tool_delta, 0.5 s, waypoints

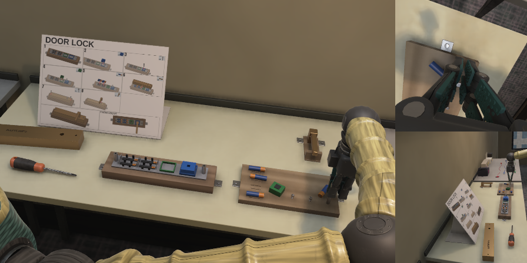R 424 842 835, 0 100 0, -15 0 -99, 7. Base. Camera 910, 3 62 79, 100 -5 0

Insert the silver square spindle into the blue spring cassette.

R436495457500500500494
